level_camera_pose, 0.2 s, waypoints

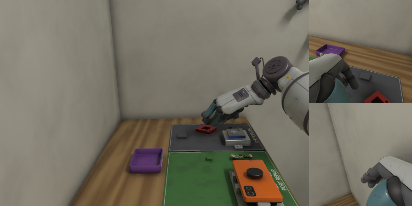R 543 -2 1003, -68 64 -37, -64 -26 72, 119, tips 21 -14 152, 30 130 154, 6 130 155. L 193 349 936, -25 81 53, 91 0 42, 31, tips 24 -23 135, 24 -94 137, 9 -54 92. Camera 397, -2 28 96, 100 6 0
R636500501432564463436474572119t500500500i500500500m500500500 L548587484475581553591500542031t500500500i500500500m500500500

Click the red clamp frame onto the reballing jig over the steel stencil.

R636500501432563463436474572119 L545587488467581548583501556031t500501501i499500500
